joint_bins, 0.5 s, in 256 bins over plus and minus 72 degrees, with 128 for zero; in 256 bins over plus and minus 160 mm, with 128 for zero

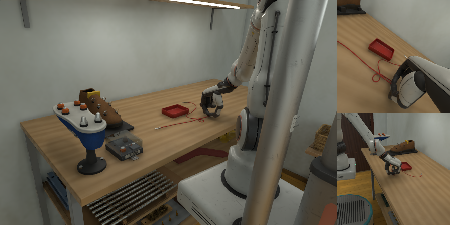R joints 43 6 129 50 34 -101, 482 -249 7, 1 0 -100, 100 1 1, 0, tips 24 57 155, 27 74 157, 9 63 91, -14 60 82, -31 59 74. Torso joints 390. Base. Camera -251 546 445, 75 -55 -37, -58 -82 4

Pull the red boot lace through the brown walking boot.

128 128 128 128 128 128 0 128 128 128 128 128 128 128 128 128 128 128 128 128 128 128 128 128 128 128
